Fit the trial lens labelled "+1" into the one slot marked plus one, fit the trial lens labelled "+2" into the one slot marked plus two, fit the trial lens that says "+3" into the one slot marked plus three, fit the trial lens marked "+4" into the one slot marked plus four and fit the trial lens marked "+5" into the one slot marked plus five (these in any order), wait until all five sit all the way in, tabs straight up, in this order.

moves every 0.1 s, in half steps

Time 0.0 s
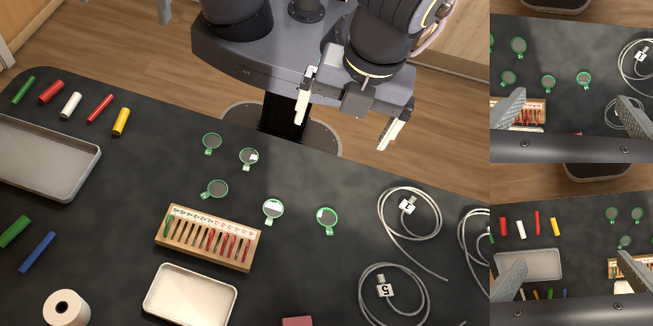C558 R467596378500600500595500468110e465534456 L545616344500600500595500468110e598534397

R501498502500500500460 L501498502
R505506497500504500460
R515518488500508500460
R532540473500516500500
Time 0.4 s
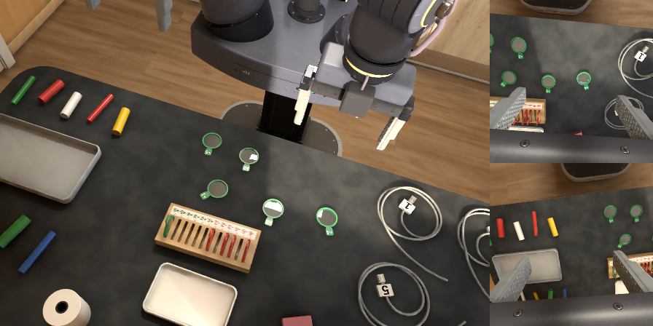C558 R469598376500600500593500464093e465535455 L545616344500600500595500468110e598534397

R550562456500526500460
R563582442500536500464
R573596431498542501500
R574600429498542501500
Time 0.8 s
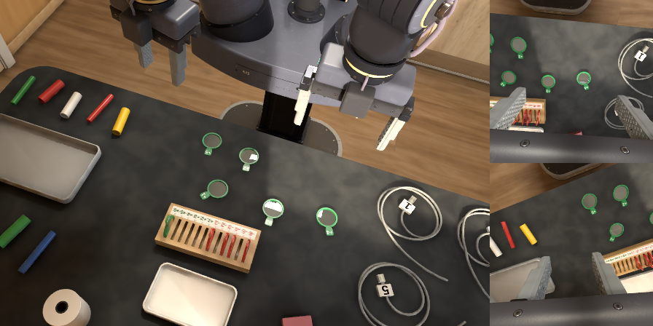C558 R482615364500600500582501442050e464536440 L545616344500600500595500468110e598534397

R578602428498544501500
R576600428498544501500
R573600431498542499500
R561600443498534499500
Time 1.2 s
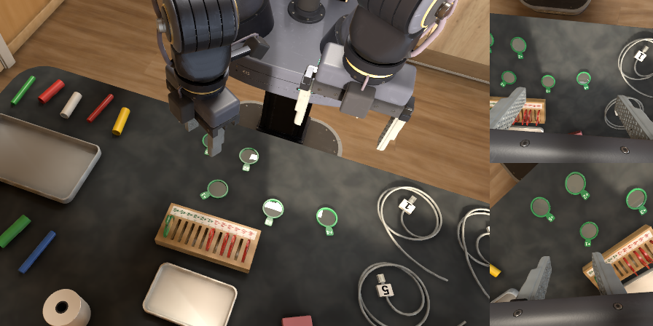C558 R497636349500600501561501421050e470543418 L545616344500600500595500468110e598534397

R545598459498526501500
R526586474498516501500
R512568489
R501542498
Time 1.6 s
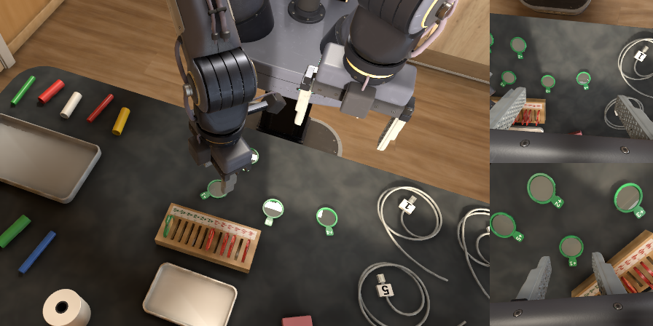C558 R502653345499600500553501415050e476550405 L545616344500600500595500468110e598534397

R501518502
R501504502
hold
L501500502
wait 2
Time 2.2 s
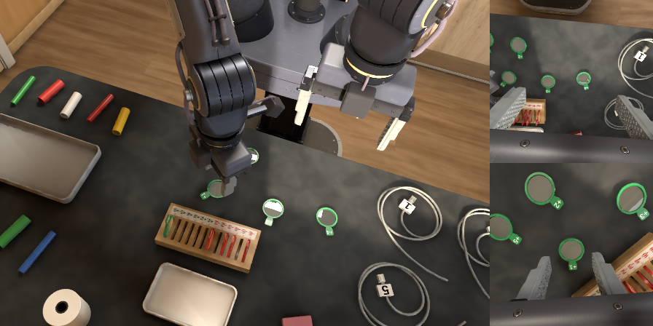C558 R502654345500600500553500415050e476551404 L545616344500600500595500468110e598534397

hold
hold
R499498502
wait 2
R501498502
hold
R501500502
R501506502500502500500
R501516502
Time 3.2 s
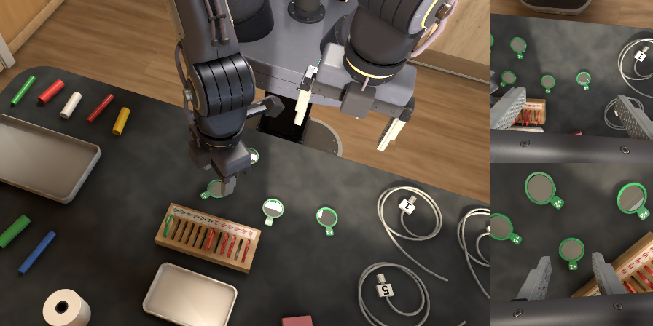C558 R502655345500600500553500415050e476551404 L545616344500600500595500468110e598534397

R502530501
R502540501
R501538502
R501526502
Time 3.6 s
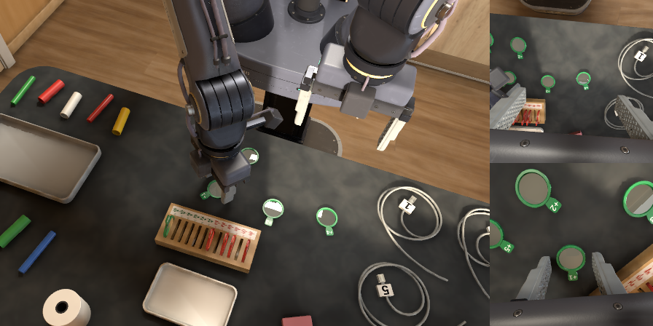C558 R502662345500600500553500415050e477554400 L545616344500600500595500468110e598534397

R501514502
hold
hold
R499500502500500500480
hold
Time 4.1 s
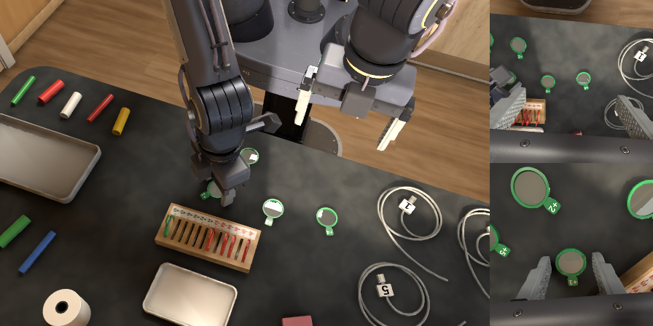C558 R502664345500600500553500415050e477554400 L545616344500600500595500468110e598534397

hold
hold
R501500502
R501490502
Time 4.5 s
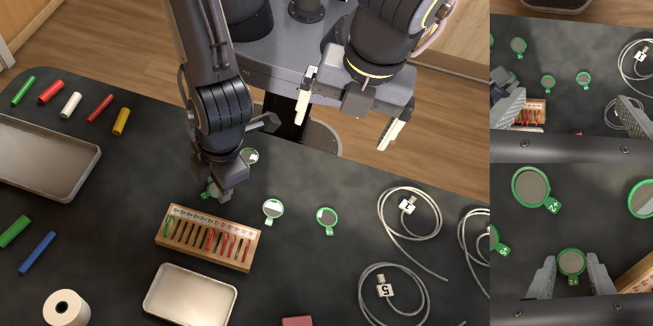C558 R502664345500600500553500415037e477554400 L545616344500600500595500468110e598534397

R501478502500500500492
R501450502499498498500e487484522
R501420502499496498500e482474534
R494408502498484492500
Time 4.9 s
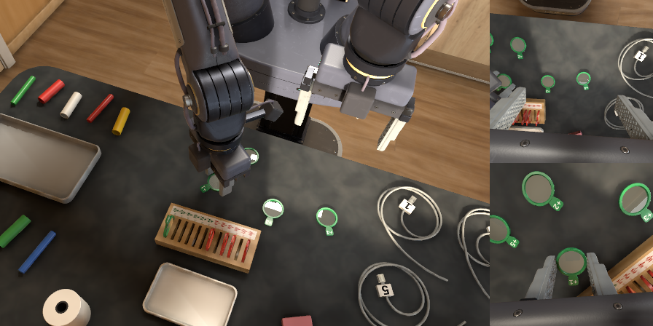C558 R502654345500600500554500416037e475551404 L545616344500600500595500468110e598534397

R490412501498464484500
R481432499495440474500
R477454498489422468500
R472472497482410463500 L494498502499498502500
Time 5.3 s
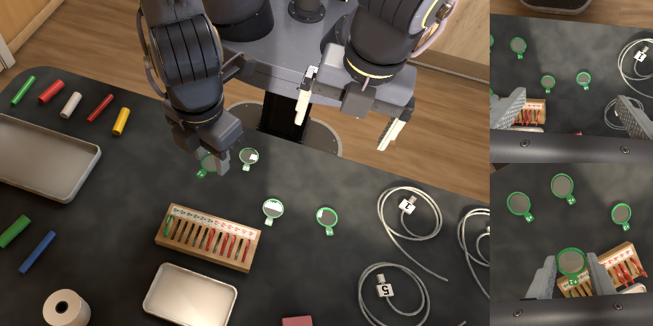C558 R499640344517599499580486442037e464549412 L545616344500600500595500468110e598534397

R472480497475408461500 L484498502499498504460
R473480499469410461500 L455498501497492511460
R473480499463412460500 L419498500493486520460
R472480497457414462500e419562515 L385498501491480529500
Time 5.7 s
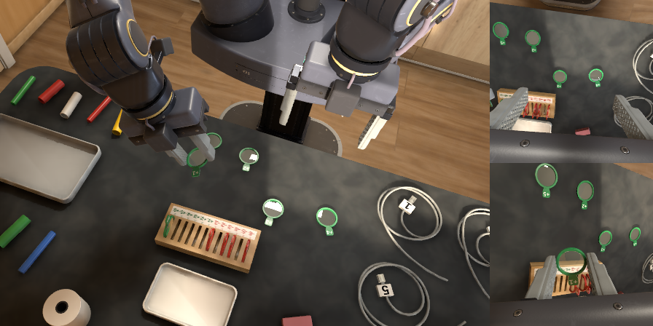C558 R493636344544590499590456504037e447557416 L536616344492600498596507474098e596534396

R472480497451416461500 L360496501489476538460
R470478497444420461500 L345496501491472544460
R473478499440426462500 L346494503493472545460
R473478499434432461500 L360496503496476540460
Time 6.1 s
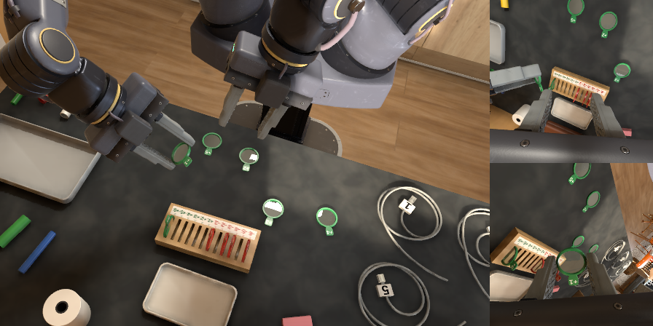C558 R487632343568574499555450567037e432572419 L506615344467593488594532490040e587536393

R473478499430436462500 L383496502496482534472
R475480498433446466500 L416502501496486526500
R479482499443458472500 L449512503498492517500
R485486500458472480500 L474516503
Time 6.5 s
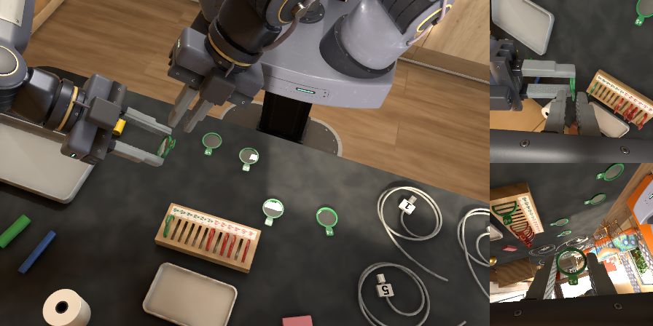C558 R481628342584554499514481597037e423588420 L487617344452586482587549499012e579537391

R494492500477486490500 L488512501
L496506501
R502498501498498499500
hold
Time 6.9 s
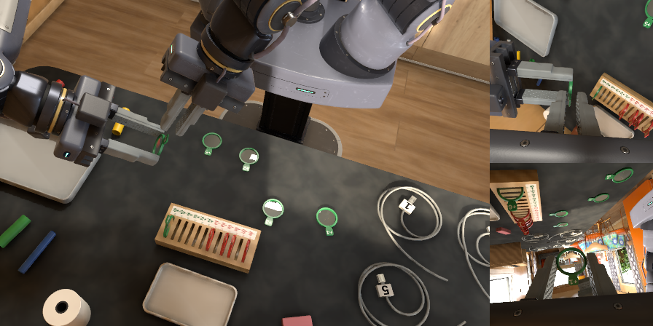C558 R480627342587550499507490599037e422591420 L485618344451585482587550499012e577538390

hold
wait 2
R504498501 L505498503
R506498500
hold
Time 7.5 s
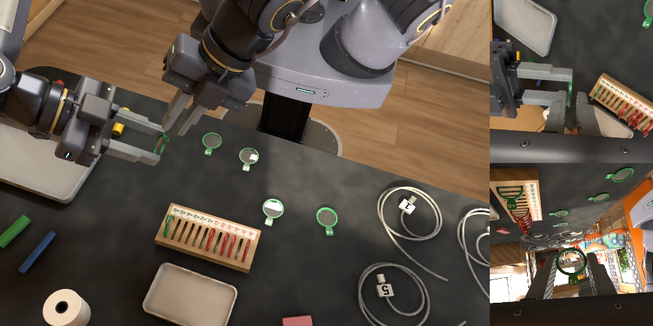C558 R480627342587550499506491599037e422591420 L485618345451585482587550499012e577538390

hold
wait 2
L500502500499500502500
L496506501
L494512502499500502500
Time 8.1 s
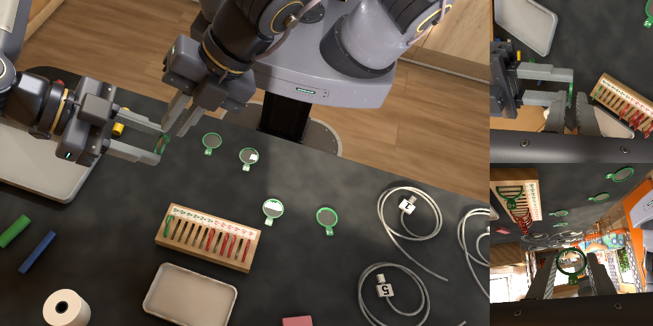C558 R480627342587550499506491599037e422591420 L485619344450585482586550499012e577538390

L494510502
L498506501
L500500500
hold
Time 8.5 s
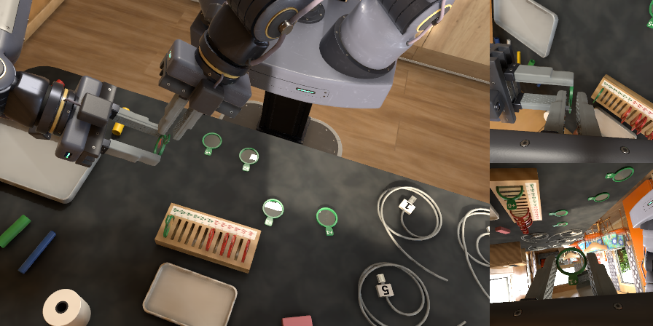C558 R480627342587550499506491599037e422591420 L483621344450585482586551499012e576538390

L502498501500500500488
hold
hold
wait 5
R502500501500500500515
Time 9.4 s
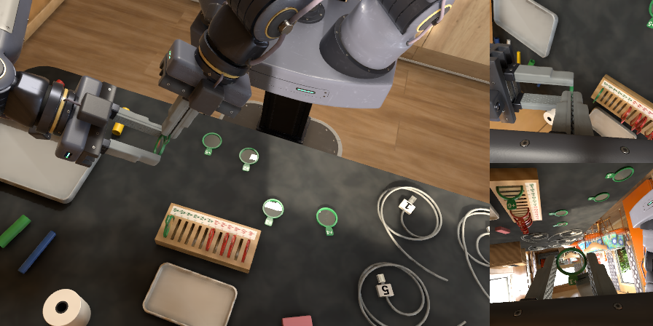C558 R480627342587550499506491599037e422591420 L483621344450585482586551499001e576538390

R502500501500500500513
hold
hold
L502498501
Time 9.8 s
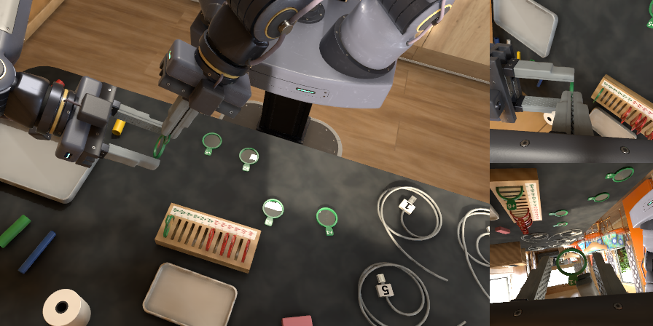C558 R480627342587550499506490599050e422591420 L483621344450585482586551499001e576538390

hold
R499496502
R494492502 L502500501498500501500
R483488506 L513506493492502494500
R470486512 L527514478481506482500
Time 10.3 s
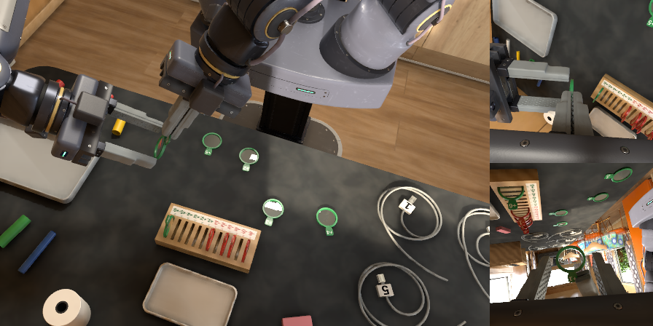C558 R479626342587550499506490599050e422591421 L484621344451585480587550497001e575538390

R453486527e488500526 L545528457467512467500
R440490549e479502547 L563542440454520450500
R441496559 L567548431454520444500
R452498552 L555544432462516450500
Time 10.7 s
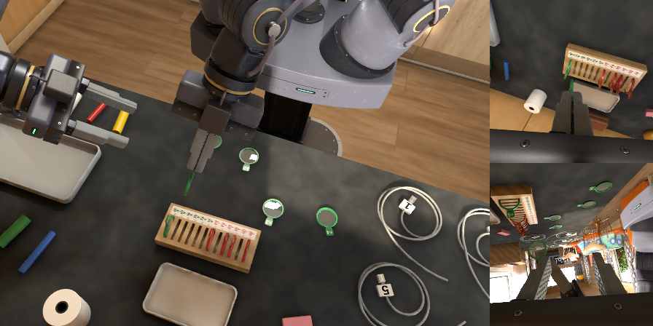C558 R467624350587550499507491599050e418590429 L495629333474588461596518477001e567539394

R473498532 L533544444477510467500
R489498515 L515552461487504483500
L505554478
L500552494
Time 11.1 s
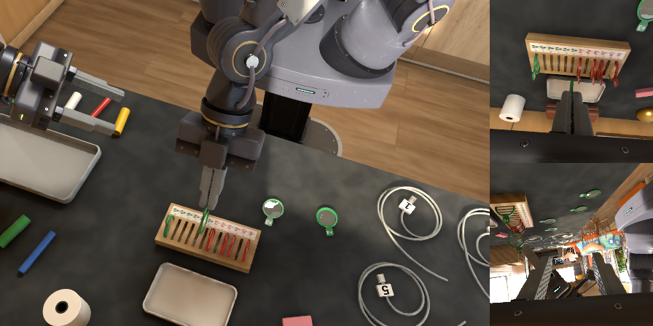C558 R463624354587550499506491599050e417590433 L499640324486586452596500472001e557543392

L502542499
L501528502
L502514501
hold
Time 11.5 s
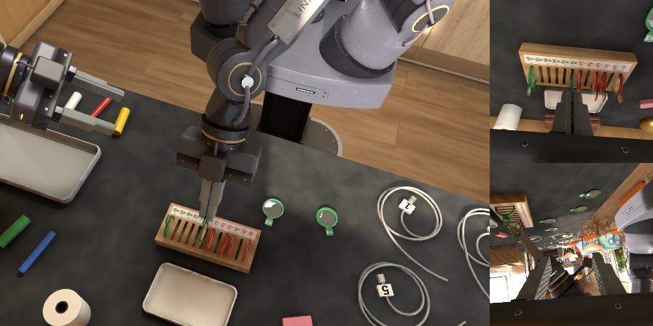C558 R463624354587550499506490599050e417589433 L498646323486586452596500472001e553546391

hold
hold
L500498500502502499500
L500500500504502499500
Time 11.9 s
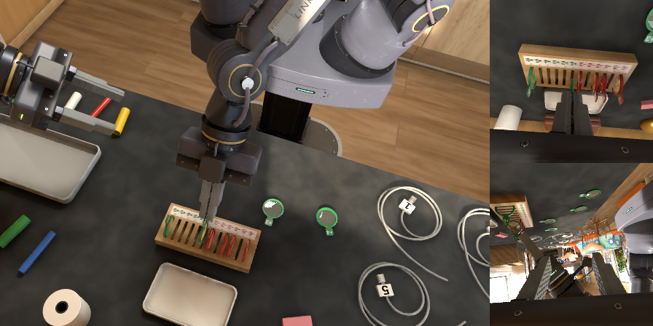C558 R463624354587550499506490599050e417589433 L498646324486587452596500471001e553546391

L502504499504500499500
L502508499504500499500
L502510499
L502508501
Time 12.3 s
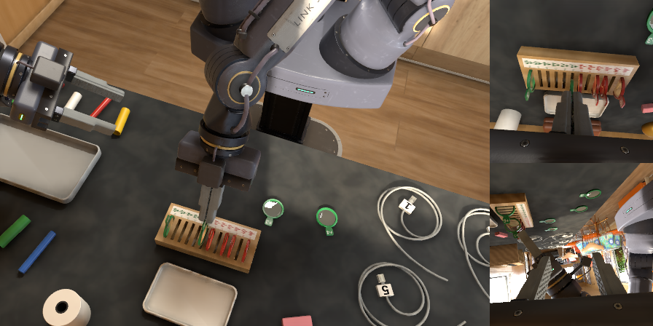C558 R463624354587550499506490599050e417590433 L498648323486588454596500471001e553547389

L502504501
hold
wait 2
L502502501
L502506501
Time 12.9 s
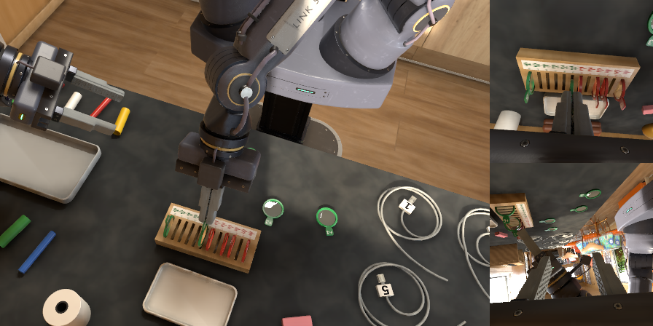C558 R463624354587550499506490599050e417589433 L498649323486588454596500471001e553547389

L502512501
L502514501
L502512501
L502508501500500500514
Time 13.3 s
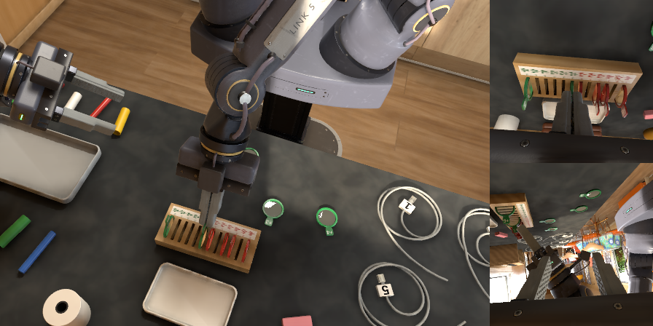C558 R463624354587550499506490599050e417589433 L498652323486588454596500471001e551548388

L502504501500500500511
hold
L502500501
hold
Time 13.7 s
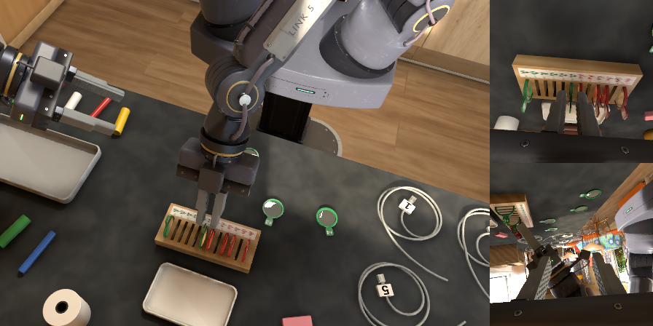C558 R463624354587550499506490599050e417590433 L498652323487588454596500471012e551549388

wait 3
L502498506
L501498510
L497496513
L493494512
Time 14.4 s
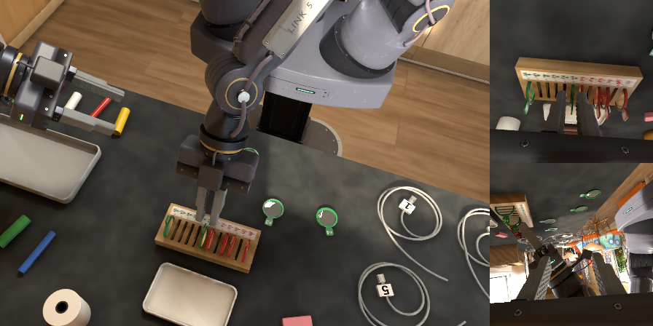C558 R463624354587550499506490599050e417589433 L498652325486588454596500471012e551548389

L493496506
L496498499
L498498492
L499498490
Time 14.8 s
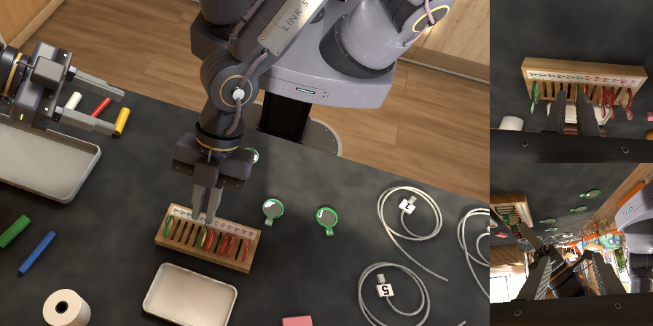C558 R463624354587550499506490599050e417589433 L496652325486588454596500471012e550549389

L500498492
L501498496
L503498503
L504498509
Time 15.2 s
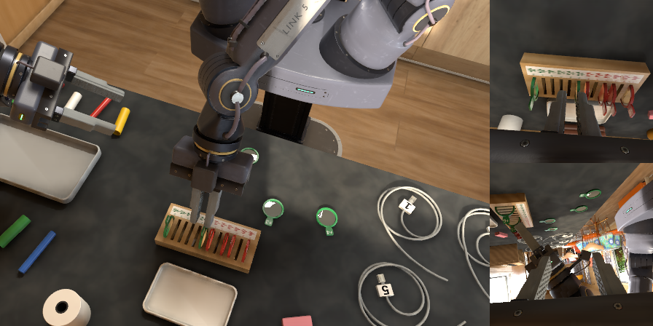C558 R463624354587550499506490599050e417589433 L496652324487588455596500471012e550549389

L505498513
L505496513500500500538
L504494507
L503488503
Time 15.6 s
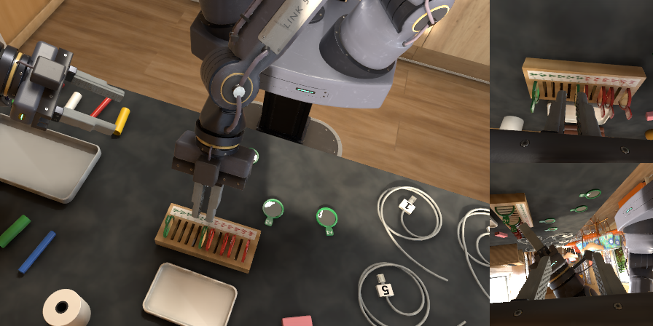C558 R463624354587550499506490599050e417589433 L497651326487588454596500471013e550548390

L502470501
L505452503
R502498501 L519452508508500498500
L539464515517500495500
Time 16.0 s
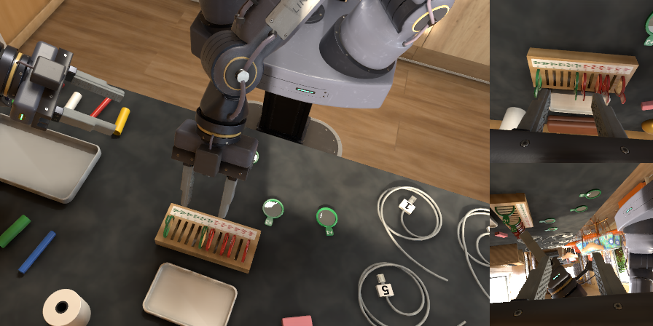C558 R463624354587550499506490599050e417589433 L498644326487589456596500471050e555545391

L576482523533500491500
L607496536546500486500
L616510540552502484500
L608522540550502485500
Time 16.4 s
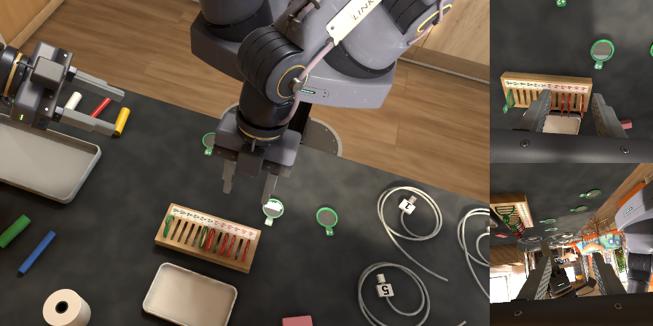C558 R463624354587550499506490599050e417590433 L516642332495598482596500471050e571543384

L578542529535500491500
L546556519521500494500
L521550509
L509536504
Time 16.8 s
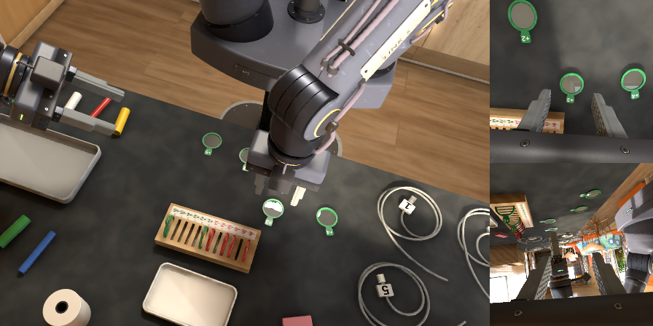C558 R463624354587550499506490599050e417590433 L527652336499600500595501470050e575546378

L502516501
hold
hold
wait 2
L502506501
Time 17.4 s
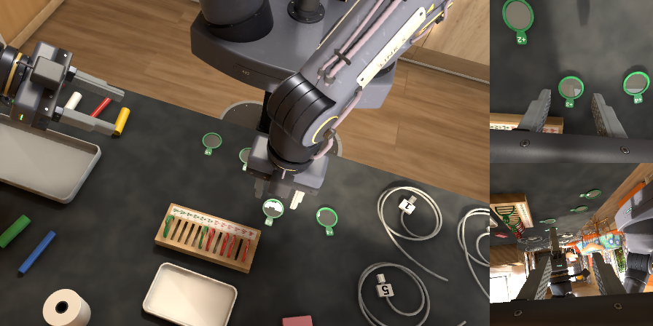C558 R463624354587550499506490599050e417590433 L527654336499600500595500470050e574546377

L502516499
L502530499499500498500
L502538499
L501538502
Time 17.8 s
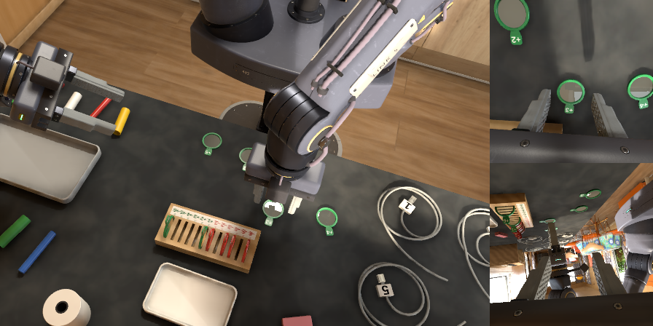C558 R463624354587550499506490599050e417590433 L527659336500600500595500470050e571549375

L502530501
L502516501
hold
hold
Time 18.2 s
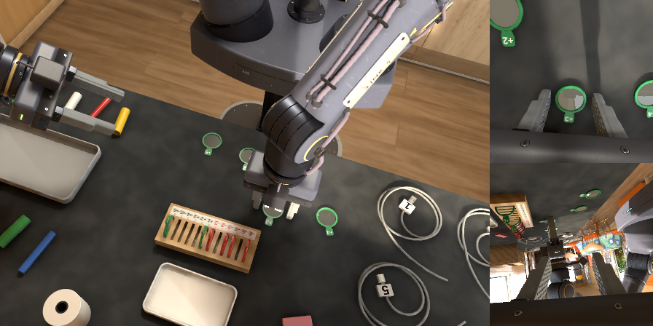C558 R463624354587550499506490599050e417590433 L527663336500600500595500470050e570550373

L501500502500500500480
hold
hold
hold
hold
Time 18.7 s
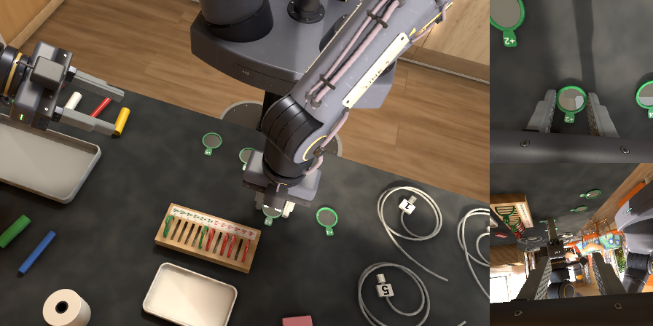C558 R463624354587550499506490599050e417590433 L527663336500600500595500470037e570550373

hold
R504498501501502502462 L504498499
R515498496507508504500 L504486499500500500492
R530496490515520509500 L502468501
R559490480529540515500 L501436502501504502500
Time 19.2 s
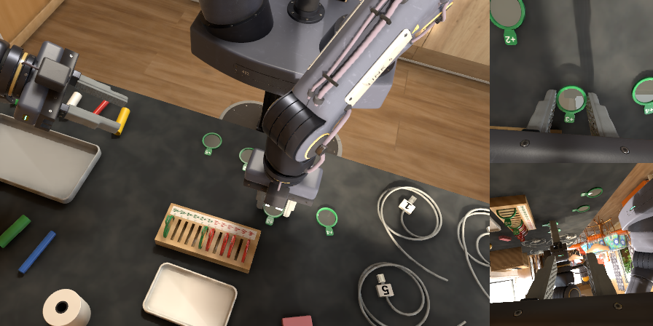C558 R466624353585552496513486598029e418587434 L527661336500600500595500470037e571549374

R584488472540558520500 L502412499503508505500
R600486464547574521500 L505406497507524513500
R607486460546584519500 L504418493512540522500
R611484459543592514500 L503438489513560536500
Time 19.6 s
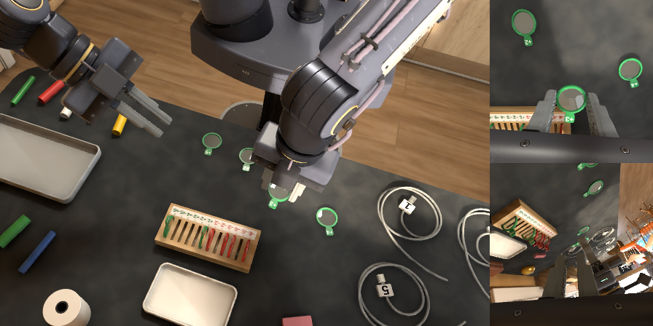C558 R484622346570567477559463572012e429566435 L527643335492600505589509455037e582545377

R606482462537592509500 L505460486512572546500
R594482465530584503500 L505474486506572548500
R585484468523576500500 L505478486502564547500
R577486472518572499500 L503482489500558546500
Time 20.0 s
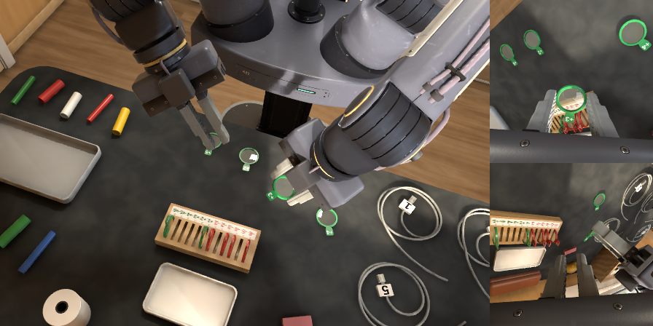C558 R504619338548577458588455517012e449547432 L528637332467592520551535422037e596549371

R572486475514568496500 L503482489498554546500
R571484477509566494500 L504480491494552547500
R567486478507564494500 L504480491490550550500
R561486480504558493500 L503476487485554560500
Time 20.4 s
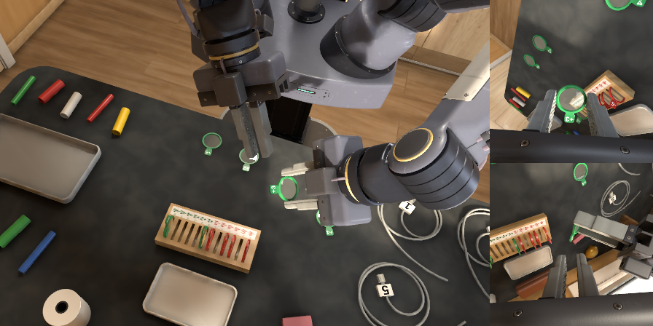C558 R518617333528580447584453473012e470538429 L528633330448579533506542409037e606556365

R553490482500550494500 L504474484479558570500
R538500488499534496500 L506472484477552570500
R523510494499516498500 L507476488477542564500
R510516497 L502482493483526544500
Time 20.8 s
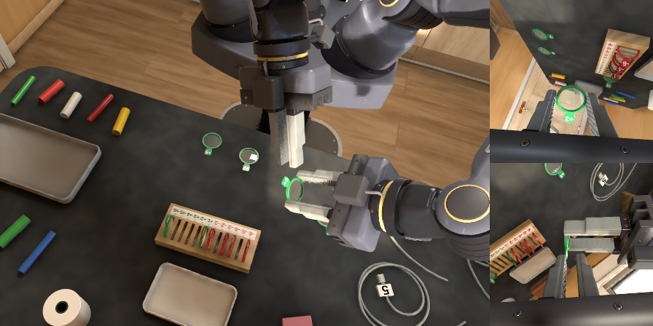C558 R526617330516580442573451453012e483536427 L530628326430556545458519411037e617569358

R506514500 L499490496490514525500
R507508502 L498494501495506512500
R503502503
L499500504500500500500
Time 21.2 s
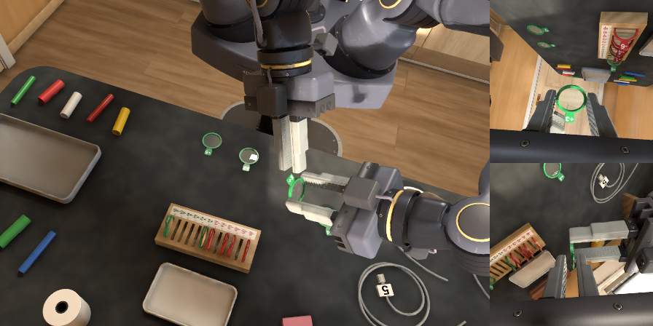C558 R528619330516580442573451453012e485536425 L530627325427549547451509413037e619573357

hold
hold
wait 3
R497498503 L497498503
R495498503 L495498503
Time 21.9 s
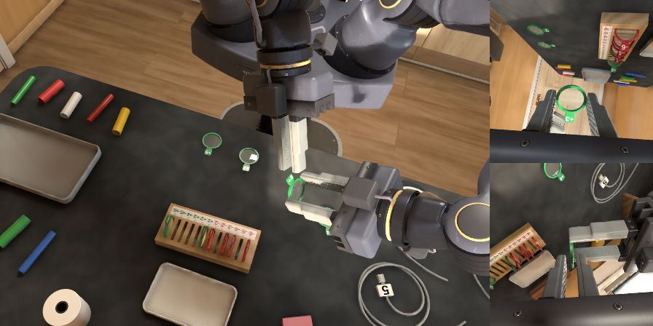C558 R527619330516580442573451453012e485536425 L530627326427549547451510413037e619573357

hold
hold
hold
R501500502
R500502500
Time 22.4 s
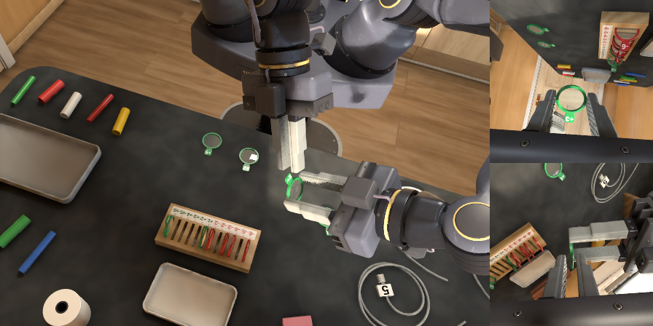C558 R527619330516580442573451453012e484536425 L529627326427549547451510413037e618573357

R503506497498498501500
R503510497
R504510499
R504508501
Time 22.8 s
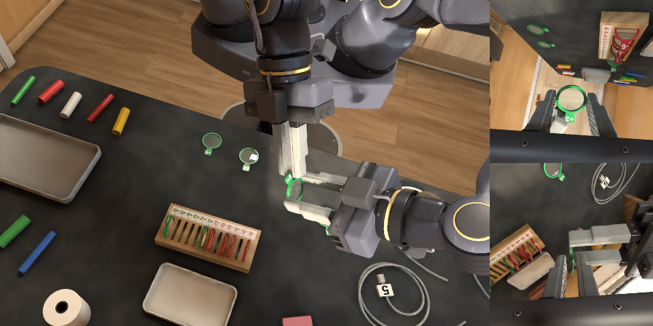C558 R528621329517579441574450454012e485536424 L529627326427549547451510413037e618573357

hold
hold
hold
R499498502499500498488
hold
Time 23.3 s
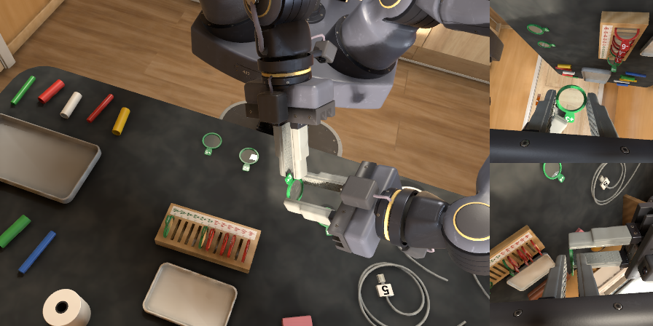C558 R528622329517579441573450454012e486537424 L529627326427549547451510413037e618573357

hold
hold
hold
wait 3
L501498502500500500514
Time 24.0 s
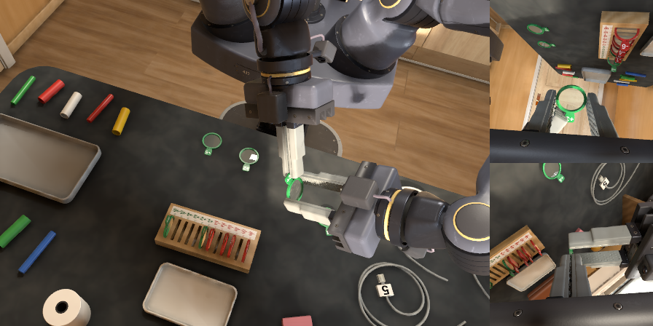C558 R528622329517579441573450454001e486537424 L529627326427549547451510413037e618573357

L501498502500500500513
hold
hold
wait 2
L500498500
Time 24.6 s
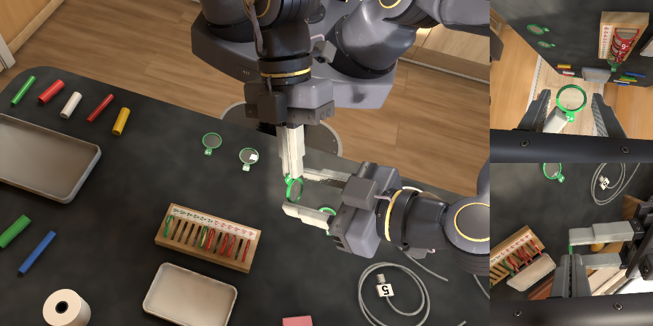C558 R528622329517579441573450454001e486537424 L529627326427549547451510413050e619573357

R499498502 L506494498
R486502502500498506500 L513490495501498496500
R463510501502494516500 L521488493504496491500
R432520501504488530500e481506491 L524494496509488479500
